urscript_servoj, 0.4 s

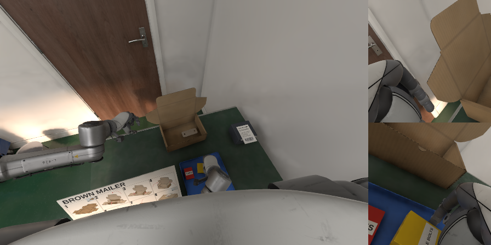R joints -26 15 -42 111 -35 -57 56, 318 -157 35, 0 0 -100, 99 -14 0, 30, tips 13 19 134, 16 81 135, 7 48 68, -11 46 60. L joints 36 64 -81 120 -5 -37 89, 521 170 207, 9 -23 -97, -91 36 -17, 14, tips 15 -29 135, 17 -72 136, 7 -47 80, -11 -44 71. Torso joints 927. Base. Head -9 57. Camera 122 -9 832, 53 -8 -84, -15 -99 0
servoj([-0.4559, 0.2642, -0.7246, 1.9296, -0.6077, -0.9927, 0.9711]) # right
rq_move(182) # right
set_thumb([0.013, 0.019, 0.134]) # right
set_index([0.016, 0.081, 0.135]) # right
set_middle([0.007, 0.048, 0.068]) # right
set_ring([-0.011, 0.046, 0.060]) # right
servoj([0.6254, 1.1100, -1.4151, 2.0932, -0.0845, -0.6439, 1.5544]) # left
rq_move(221) # left
set_thumb([0.015, -0.029, 0.135]) # left
set_index([0.017, -0.072, 0.136]) # left
set_middle([0.007, -0.047, 0.080]) # left
set_ring([-0.011, -0.044, 0.071]) # left
set_torso([0.927])
set_base([0.000, 0.000, 0.0000])
set_head([-0.1505, 1.0011])

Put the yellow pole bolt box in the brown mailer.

servoj([-0.3707, 0.2891, -0.7557, 2.1490, -0.4724, -1.2101, 0.7857]) # right
rq_move(219) # right
set_thumb([0.014, 0.038, 0.130]) # right
set_index([0.018, 0.063, 0.131]) # right
servoj([0.6270, 1.1089, -1.4156, 2.0907, -0.0821, -0.6425, 1.5538]) # left
set_thumb([0.015, -0.030, 0.135]) # left
set_middle([0.007, -0.047, 0.081]) # left
set_ring([-0.011, -0.043, 0.070]) # left
set_head([-0.1523, 1.0005])
